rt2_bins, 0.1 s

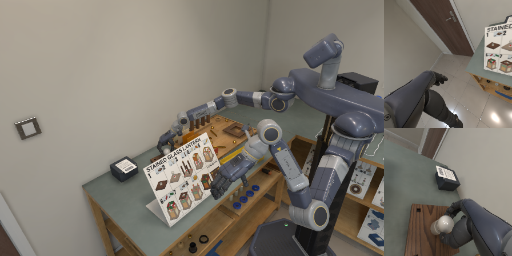R 657 -468 89, 0 0 -100, 99 -16 0, 38, tips 14 21 124, 24 74 126, 6 73 125, -10 40 64, -21 39 58. L 535 209 362, 0 0 -100, -100 0 0, 96, tips 15 12 123, 21 -106 124, 4 -106 125, -13 -107 122, -28 -104 102. Base. Camera 800 796 963, -21 -84 -49, -96 26 -4

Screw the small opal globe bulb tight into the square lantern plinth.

0 128 128 128 128 128 105 197 128 128 128 128 126 128 128 127 128 128 128 127 128 128 127 128 128 128 128 128 128 0 128 128 128 128 128 128 128 128 128 128 128 128 128 128 128 128 128 128
